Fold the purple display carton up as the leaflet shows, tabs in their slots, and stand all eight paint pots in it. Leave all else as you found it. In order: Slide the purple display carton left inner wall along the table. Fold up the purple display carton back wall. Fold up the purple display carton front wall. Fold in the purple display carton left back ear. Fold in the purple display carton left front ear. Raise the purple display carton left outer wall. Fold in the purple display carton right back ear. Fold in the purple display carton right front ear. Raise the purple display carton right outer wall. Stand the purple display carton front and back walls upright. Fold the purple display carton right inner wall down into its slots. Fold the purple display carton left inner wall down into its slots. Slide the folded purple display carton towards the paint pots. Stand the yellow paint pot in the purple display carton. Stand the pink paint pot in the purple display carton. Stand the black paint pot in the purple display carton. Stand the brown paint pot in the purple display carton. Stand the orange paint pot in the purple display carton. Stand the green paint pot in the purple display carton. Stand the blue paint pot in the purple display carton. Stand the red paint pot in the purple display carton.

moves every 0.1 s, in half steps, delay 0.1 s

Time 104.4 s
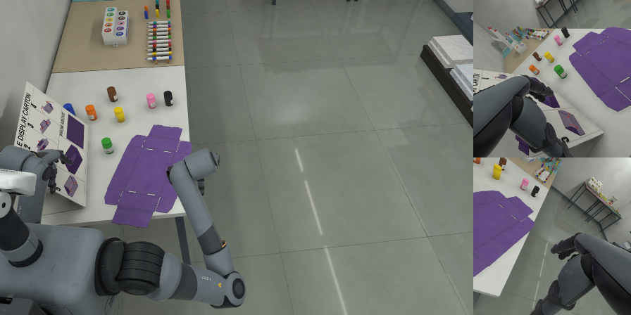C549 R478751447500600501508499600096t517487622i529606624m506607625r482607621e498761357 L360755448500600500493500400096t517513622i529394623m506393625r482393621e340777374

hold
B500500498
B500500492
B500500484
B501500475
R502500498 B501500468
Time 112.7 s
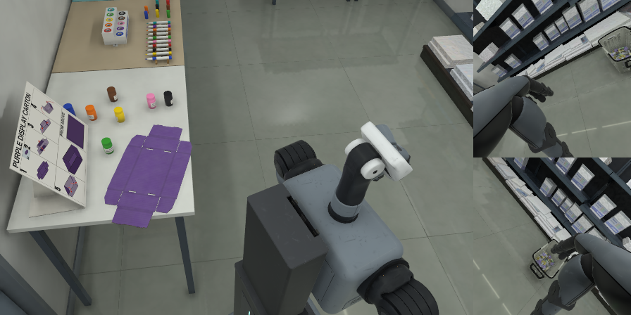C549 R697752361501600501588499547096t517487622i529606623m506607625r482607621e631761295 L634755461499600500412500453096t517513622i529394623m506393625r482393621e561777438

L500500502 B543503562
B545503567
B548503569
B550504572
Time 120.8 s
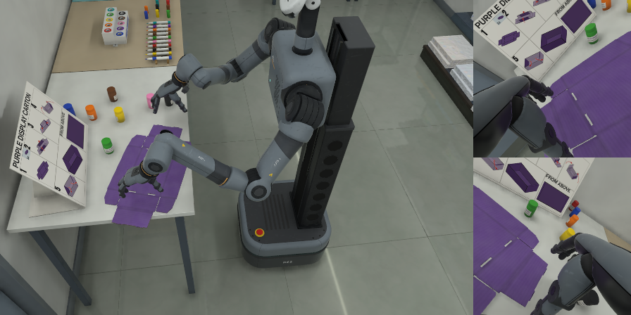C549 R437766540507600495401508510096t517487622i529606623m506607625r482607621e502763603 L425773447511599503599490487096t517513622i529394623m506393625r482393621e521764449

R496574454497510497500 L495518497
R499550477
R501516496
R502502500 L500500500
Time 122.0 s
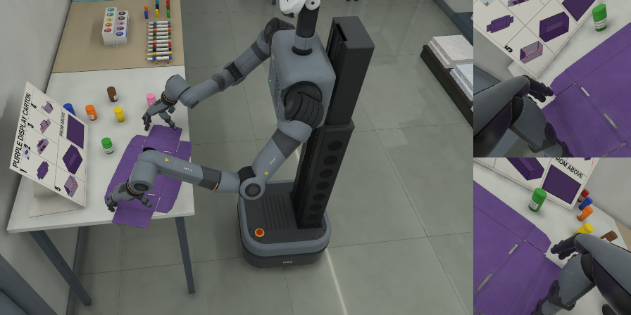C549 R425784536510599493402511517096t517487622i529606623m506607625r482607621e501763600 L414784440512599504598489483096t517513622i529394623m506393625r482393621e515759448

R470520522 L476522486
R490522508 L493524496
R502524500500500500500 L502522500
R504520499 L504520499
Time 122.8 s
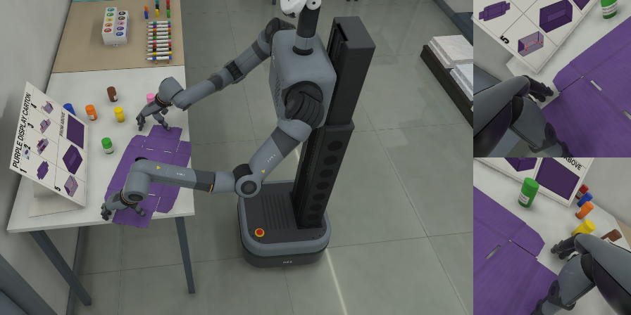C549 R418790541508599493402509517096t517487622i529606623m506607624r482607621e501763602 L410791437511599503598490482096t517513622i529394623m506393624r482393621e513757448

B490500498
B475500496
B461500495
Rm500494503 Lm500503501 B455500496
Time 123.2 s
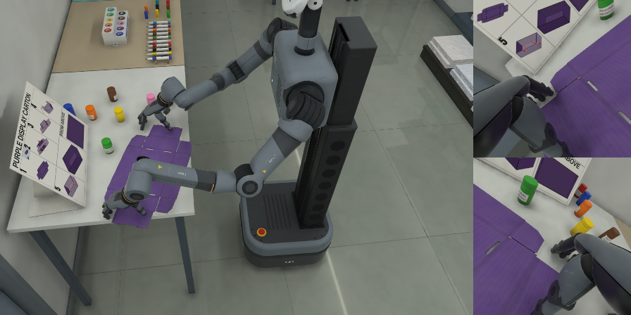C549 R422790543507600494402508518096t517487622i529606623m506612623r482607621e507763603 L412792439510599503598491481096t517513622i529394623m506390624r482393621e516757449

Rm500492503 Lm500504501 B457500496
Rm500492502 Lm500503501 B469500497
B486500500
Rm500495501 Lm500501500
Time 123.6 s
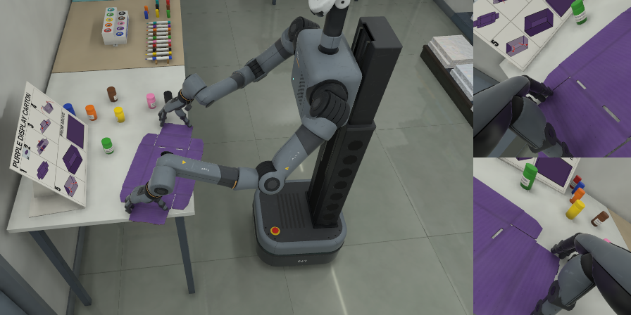C549 R441790547507600493402508520096t517487622i529606623m506608625r482607621e525763606 L430791444510599502597490480096t517513622i529394623m506393625r482393621e532757451

Lm500499500
hold
Rm500501500
Rm500501500
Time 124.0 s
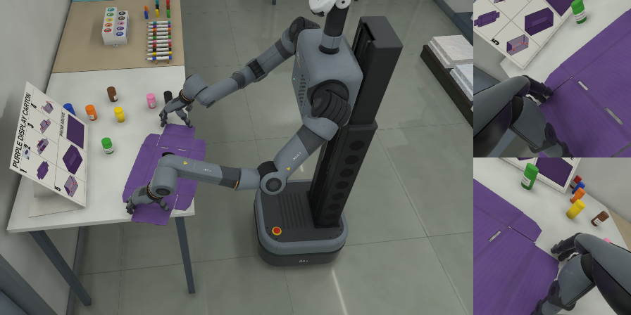C549 R441790547507600493402508520096t517487622i529606623m506603625r482607621e525763605 L430791443510599502598490480096t517513622i529394623m506395625r482393621e533757451

Rm500502500 Lm500498500
Lm500497500
Rm500503500
Lm500497499
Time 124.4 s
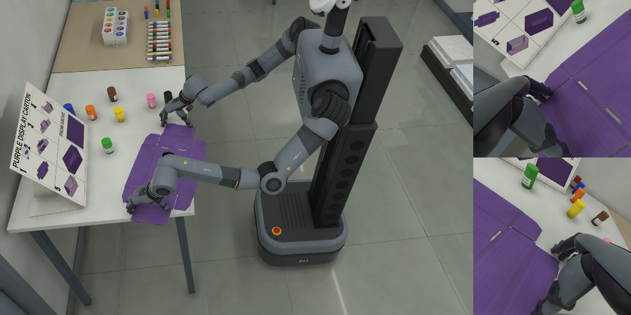C549 R441790547507600493402508520096t517487622i529606623m506604625r482607621e526763605 L430791443510599502598490480096t517513622i529394623m506394625r482393621e533757451

R498502502500500500500m500504500 L498502500500500500500
R498502500 L496502499
R499502487498496498500m500504500 L494504490500496498500
R504502474499494496500 L495506485500494498500
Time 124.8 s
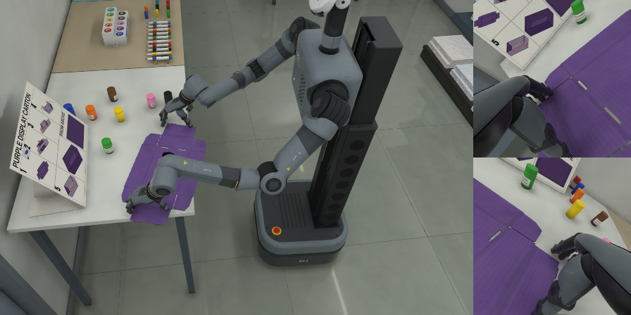C549 R441790547506600494402508520096t517487622i529606623m506607625r482607621e526763606 L429791443510599502598491480096t517513622i529394623m506392624r482393621e533757451

R504502472499490496500 L504506482500492498500
R504504482499488496500m500499500 L515506487500488498500m500501501
R502504502499486496500m500498500 L535506500500484498500m500503501
R499504520498484498500m500497500 L554506514500482498500
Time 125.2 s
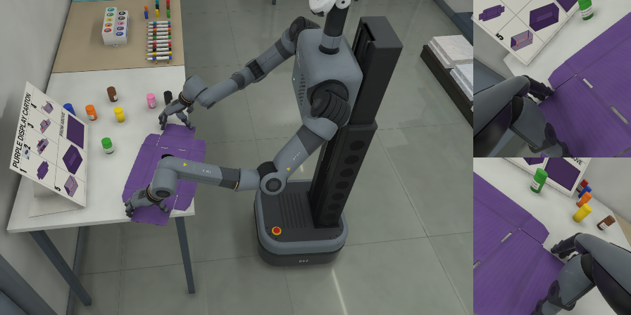C549 R442790543509599494401509514096t517487622i529606623m506610624r482607621e525763604 L430792441510599503599490486096t517513622i529394623m506389623r482393621e534758451

R500504529498482498500 L563506523501482496500m500505502
R499504531498482498500m500498501 L564506527501482496500m500506502
R500504529500484498500m500498501 L561506528501482496500m500506502
R500504529500484498500m500498501 L562508526501484496500m500506501
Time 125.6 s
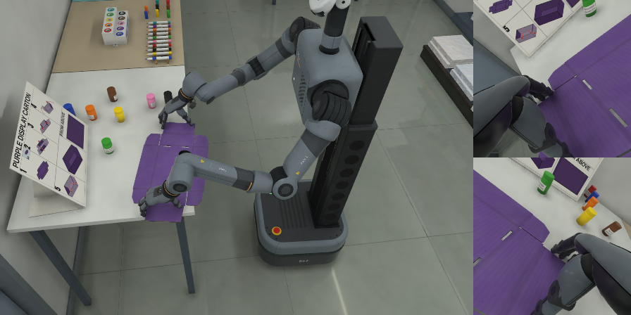C549 R441790547510599494400510501096t517487622i529606623m506608624r482607621e526762609 L442792445509599505600491499096t517513622i529394623m506390624r482393621e545767453

R500504529500484498500 L561508528501484494500m500506501
R500504527498486498500 L555508527501484494500
R498504516498490498500 L535508518m500506501
R499504506500496498500 L515508507501496496500
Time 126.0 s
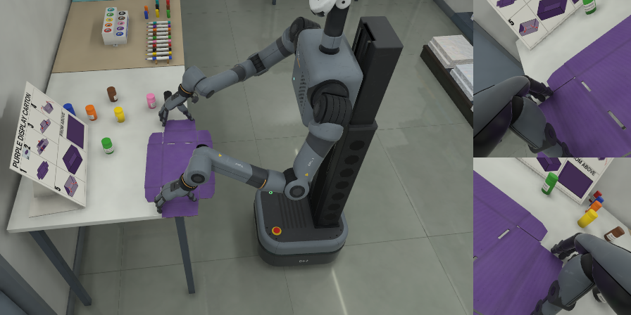C549 R441790553510599496401510489096t517487622i529606623m506607625r482607621e528761614 L454791450508599506599491511096t517513622i529394623m506392624r482393621e557773457

hold
hold
R503482480500496498500 L491486494501502494500
R506464458502488500500 L478466491499502494500
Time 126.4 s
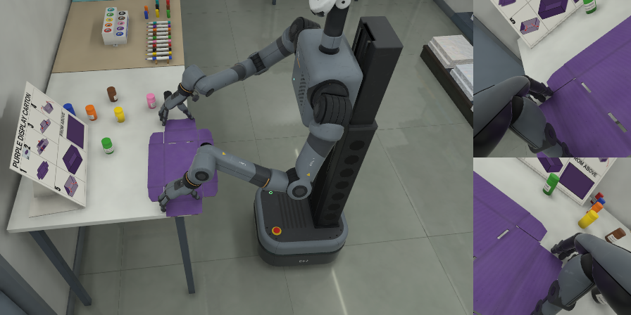C549 R441790553510599496401510487096t517487622i529606623m506607625r482607621e528761615 L455792451508600506599492513096t517513622i529394623m506393624r482393621e558773458

R515468452503478505500 L461466508499504494500m500500501
R527490461503470507500m500501500 L458482529499504494500m500497500
R534500467503464507500 L456486541499504496500m500496499
R534500469503464507500 L455488545497504497500
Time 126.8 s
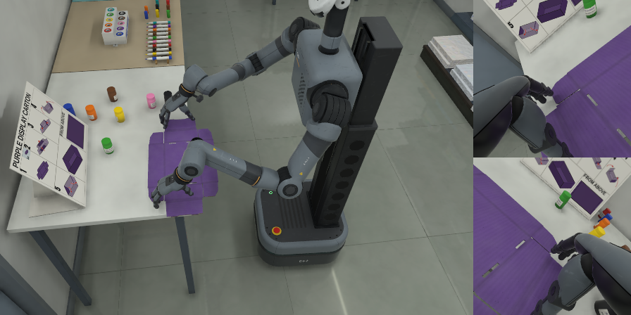C549 R445785545508600499404507472096t517487622i529606623m506606625r482607621e526760614 L449786453513599506599487511096t517513622i529394623m506396626r482393621e548770457

R532500468503464507500 L455490543497504495500
R532500466502464509500e503494515 L454492541499504496500
R533502464502464509500 L454490541498504498500
R532502468503464507500 L457490544498504498500
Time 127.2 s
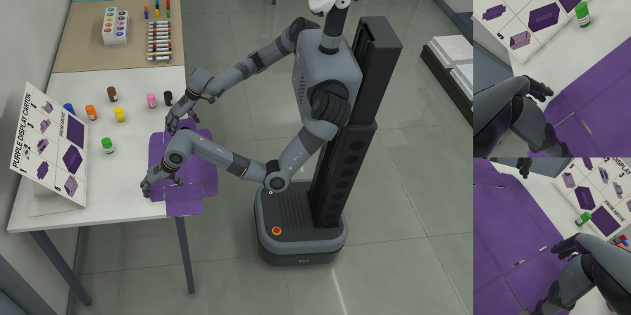C549 R452785538501600503415503448096t517487622i529606623m506607625r482607621e527760616 L439784462516599504598483508096t517513622i529394623m506393624r482393621e538765460

R532500468503464507500 L457490544499504496500
R532500466503464507500 L455490543499504496500
R532500466503464507500 L454490541498504498500
R532502468503464507500 L459492538498504498500
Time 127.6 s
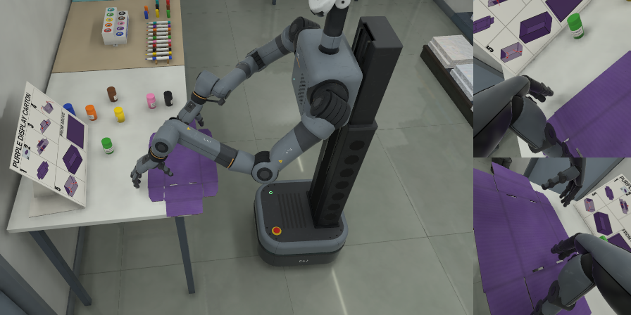C549 R458785531495600505432500427096t517487622i529606623m506607625r482607621e527759618 L429782471520598502598480505096t517513622i529394623m506393624r482393621e528758464

R534502469504464509500 L474494525
R534500469504464509500
R534500467503464507500
R533500464503464507500
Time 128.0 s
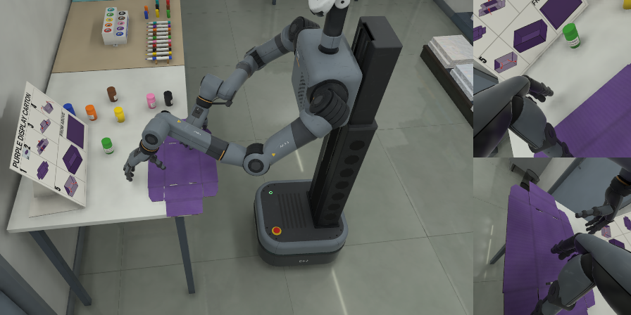C549 R465785524487599506454499411096t517487622i529606623m506607625r482607621e525757619 L423781476521598501598479504096t517513622i529394623m506393624r482393621e522753467

R532502468503466507500
R532500468503466507500
R534502469503464507500
R531500470503466507500
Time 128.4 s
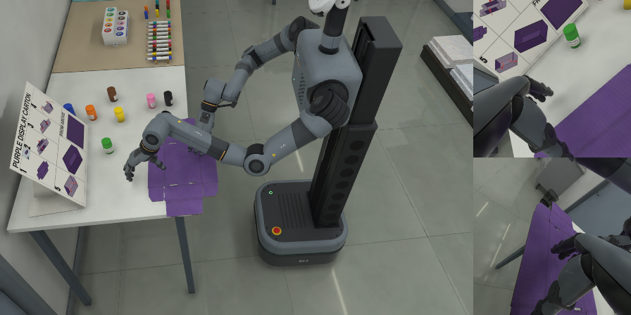C549 R472786517480598504479499402096t517487622i529606623m506607625r482607621e523755618 L423781476521598501598479504096t517513622i529394623m506393624r482393621e522753467

R519500482501478504500
R506500493
hold
hold
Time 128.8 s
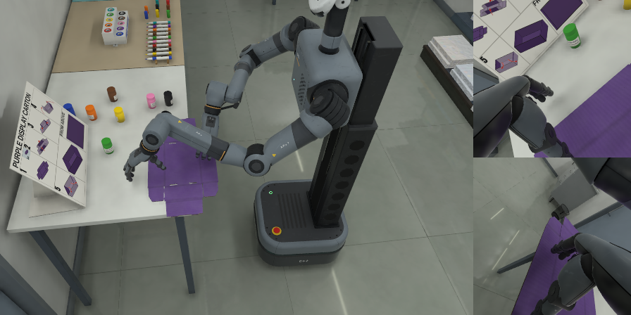C549 R476786513476597501496500400096t517487622i529606623m506607625r482607621e521754617 L423781476521598501598479504096t517513622i529394623m506393624r482393621e522753467

Lt499506498i500501500m500508500r500505500
Lt498514493i500504501m500516501r501513502
Lt498515493i498516504m500516501r501516503
Li498516504m500512502r501516502
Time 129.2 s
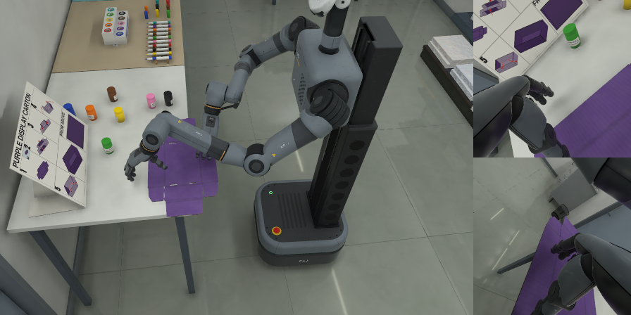C549 R476786513476597501495500400096t517487622i529606623m506607625r482607621e521754617 L423781476521598501598479504096t516522618i529397624m506404625r483401622e522753467

Li498516503m500515499r501516501
Li498516501m500515498r501516500
Li498516500m500515497r501515499
Li498516499m500513497r501515498
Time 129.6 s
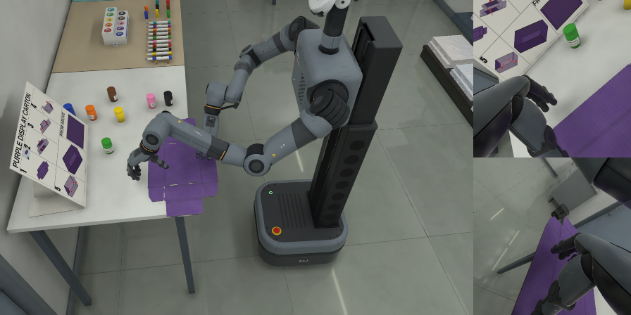C549 R476786513476597501495500400096t517487622i529606623m506607625r482607621e521754617 L423781476521598501598479504088t515525617i527419628m506422624r485422624e522753467

Li499516498m500512498r501515497
Li499516497m500511498r501515496
Li499515496m500511498r501514495
Li499514495m500511497r501514494
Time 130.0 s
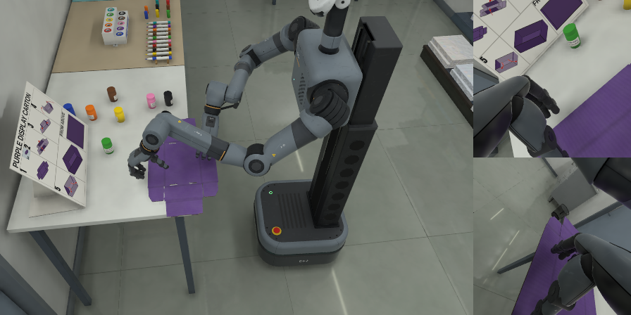C549 R476786513476597501495500400096t517487622i529606623m506607625r482607621e521754617 L423781476521598501598479504071t515525616i525439626m506437621r486441620e522753467

R500502500 L498500502i499510496m500511497r501513493
R502514498 L489506504i499508496m500510496
R503528497 L480512506i500505497m500509497
R500536498500498500500 L478514507i500504497
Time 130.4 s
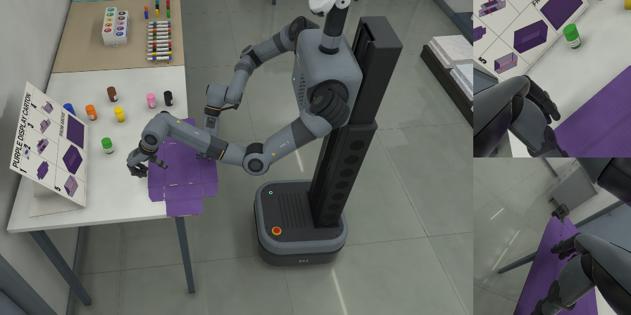C549 R477788513476597501495500400096t517487622i529606623m506607625r482607621e521755617 L422782476521598501598479504058t515526616i524452620m506450617r487455612e522753468

R500534498 L478518507i500503498m500503499e485484501
R500520498 L485530503e494490490
L496544499t500503498e504502491
R500502500 L510546500i500500499e515518495
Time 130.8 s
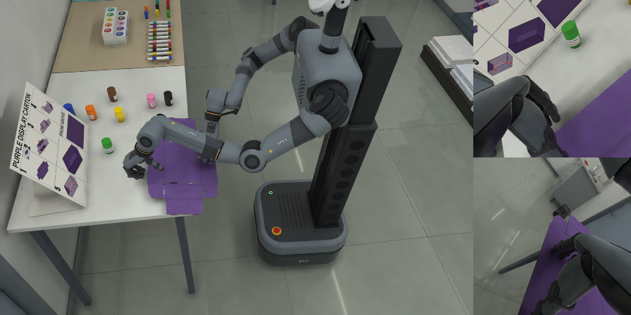C549 R476793512476597501496500400096t517487622i529606623m506607625r482607621e522756616 L418787477521598501598479504054t515526616i523456618m506454616r487456612e519749468

Rm500500499 L520540503
L532524503
R500492500 L536508504
R488462499500498500500 L524500501
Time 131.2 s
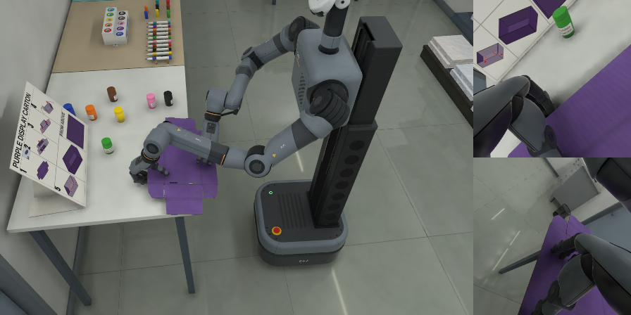C549 R476793512477597501496500400096t517487622i529606623m506607624r482607621e523756616 L423794478521598501598479504057t515528614i523456617m506454616r487456612e523754467

R470438497498496498500
R438454494498490489500 L500500500
R412486492498486481500
R399500491496484481500
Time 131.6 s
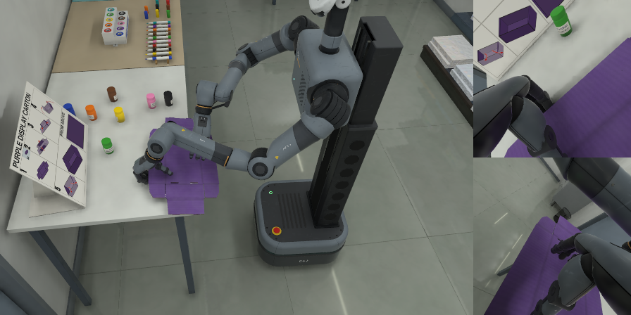C549 R467785511481598499502499400096t517487622i529606623m506607624r482607621e516751614 L425794478521598501598479504057t515528614i523456617m506454616r487456612e526757466

R408506491494484482500 L500500500
R444522493496490489500
R482538498
R500542502
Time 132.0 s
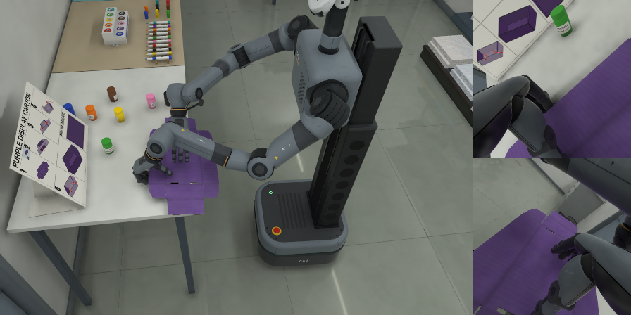C549 R452789509493600496511497401096t517487622i529606623m506607624r482607621e507745603 L425794478521598501598479504057t515528614i523456617m506454616r487456612e526757466

R503534503
R503528503m500500501 Li500501500
Li500503500
Li500504499r500502499
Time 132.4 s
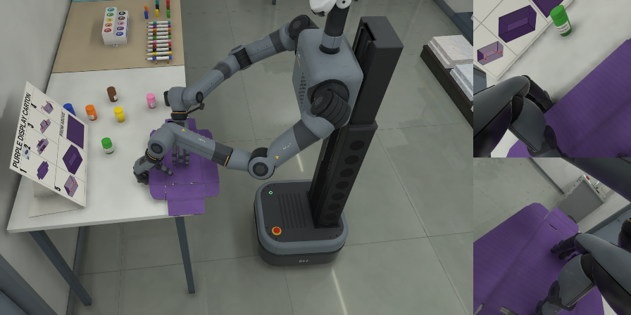C549 R452791509491599495510496401096t516486621i529606623m506606624r482607621e508746602 L426794478521598501598479504058t515528614i524454618m506454616r487455613e526757466

Rt501502501m500501501 Li499506497
Li499508495r500503498
Rt501503501m500502501 L500496500r500503498
L506482501499500504500i500506496
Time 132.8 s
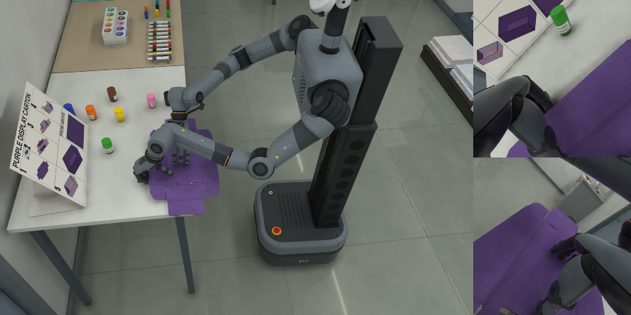C549 R452791509491599495511496401096t516486621i529606623m506606624r482607621e508746602 L425794478521598501598479504056t515528614i523457617m506454616r488456612e526757466

Rt502503501 L512470503500500508500i500503497
Rt502503501m500502501 L520466503499500512500i500502498r500501500
Rt502503501m500502501 L528468502499500514500i500500499r500499500
L534472504499500514500i500500499
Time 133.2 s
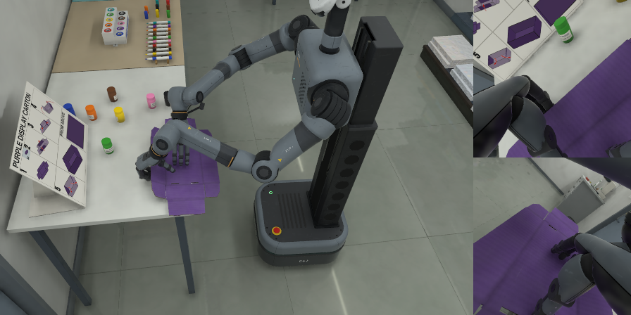C549 R452791509491599494511495401096t516486621i529606623m506606624r482607621e508746603 L428788479514599501599486504057t515528614i523456617m506454616r487455613e529760465

Rt502504501m500503501 L536478502499500512500i500502499m500501499
L540486503499500512500i500505498r500502498
L540494503499500512500i499508497m500503497r500504498
L540502503500500508500i499510496m500505496r500504498
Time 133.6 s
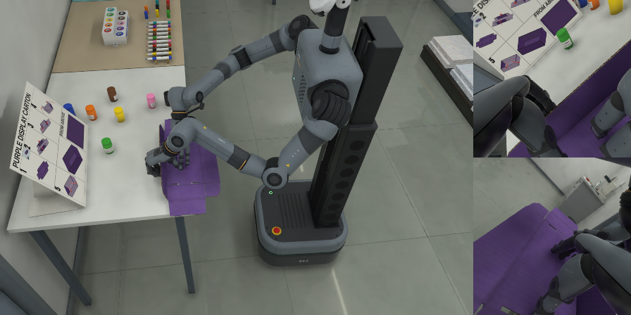C549 R452791509491599494511495401096t517488621i529606623m506609625r482607621e508746603 L436784480504600500600496504059t515528614i524453618m506454616r487455612e539766463

Rt502502501 L532504505i499510495m500502499r500501500
Rt501499500m500498501 L494502501499500494500i499510494m500499501r500499501
Rt501497499m500497501 L454494496501500488500i499509494m500498502r500498501
Rt501495498m500496501 L435472495500500490500i500504496r500498501
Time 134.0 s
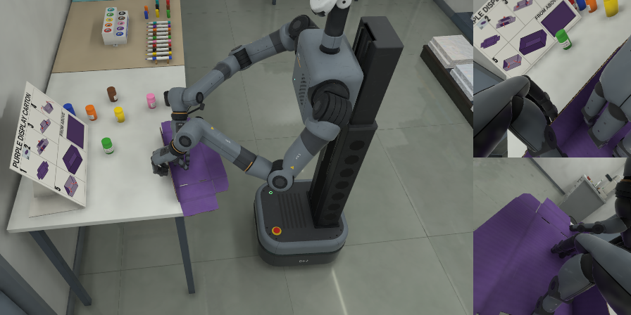C549 R452792509491599495511496401096t517487621i529606623m506611625r482607621e508746602 L438784480503600500600497504054t515528614i523460615m506456614r488457611e543769463

R499520506m500496501 L444454495499500494500i500498499m500499501
Rm500496501 L466464496i501492503
Rt501498499 Li501492504
Rm500495500 Li500496503
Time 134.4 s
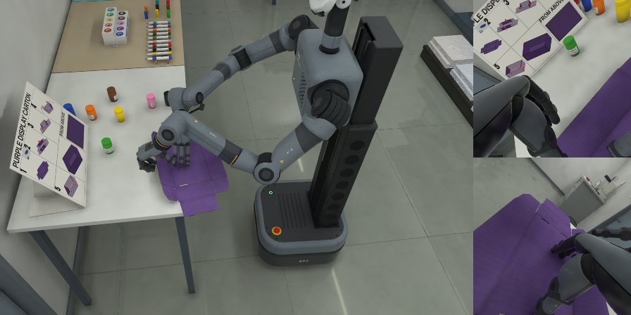C549 R452792509491599494511495401096t517484620i529606623m506610625r482607621e508746602 L429777479507600500600493504055t515528614i523458615m506455616r487456612e531761464

L496502499
Rm500494501 L504502501500500502500t502482508i501483506m500483506r499483507
R498518508503502495500 L540498505499494512500t502477509i503466508m500467509r497466509
R498518508504502493500 L580494508497488524500t501476508
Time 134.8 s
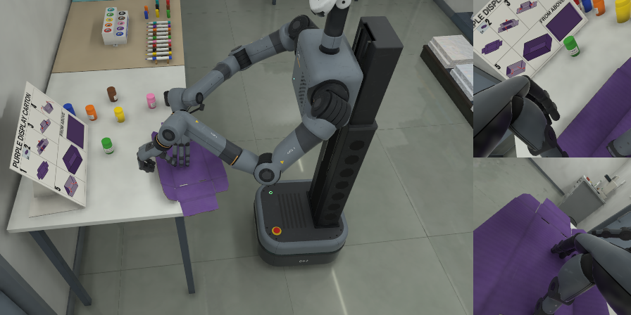C549 R452792508492600494511495401096t517483619i529606623m506609624r482607621e508746602 L430777479506600500600494505057t516521618i524447620m506446619r487447616e531761464

R498518508504502493500m500493502 L603492509496486528500t500484503m500482503
R496518507502502492500 L605492508498486528500t500487500
R496520507504500491500m500492502 L603494509498486528500t500489500i500499500e625540492
R496520507504500491500m500492502 L602498511496488528500t500489500
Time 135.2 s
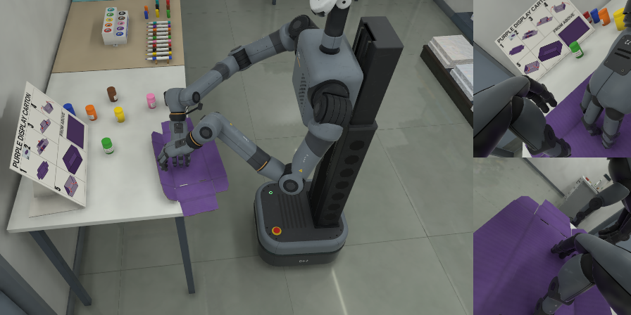C549 R452792508497600494511495401096t517483619i529606623m506609624r482607621e507745601 L451775481484599498598516514059t517497624i526422625m506422624r485422621e554773463

R496520507504502491500 L601514517496492528500t500499500i500501500
R498520508504502493500m500491502 L596530522496496528500t500491500i500506500m500503500
R498522508504502493500t500499500 L594538528493498529500t500498500i500499500m500499500e657488497
R496522507506502491500 L594540530493500529500t500495500i500498500m500499500e658470499
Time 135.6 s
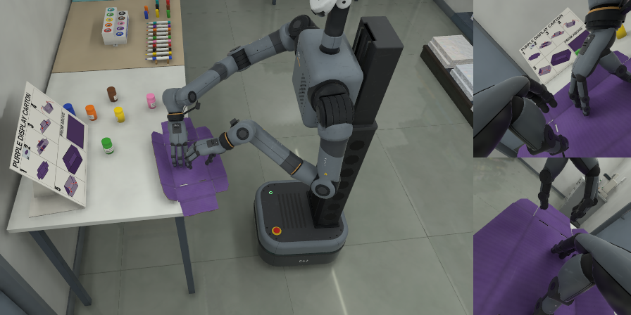C549 R452792508502600494511494401096t517483619i529606623m506608624r482607621e506744599 L472777485463593493591538519049t517489624i526425625m506423624r485422621e584777463

R496522507506500491500m500491502 L594540530493500529500t500497500i500497500e652454508
R496522507506500491500t500501500 L588544528494500527500e636444515
R498524510506502493500 L559566522496502516500e586458510
Rm500491503 L522584511
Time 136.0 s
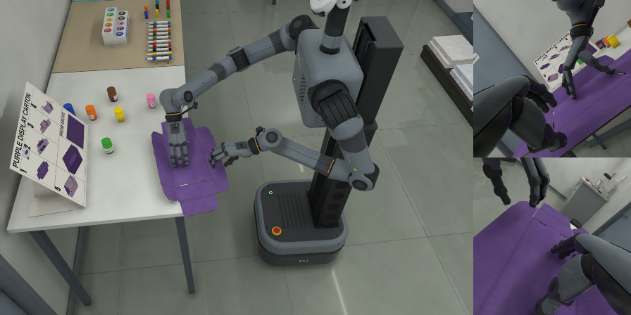C549 R452792508506600495511494401096t518482619i529606623m506608624r482607621e505743596 L491785491445582488581557517047t517485624i526422625m506421624r485422621e616769465

Rt499501500 L488568499
Rm500490503 L469532493
L460504489
R498524508 L461490489
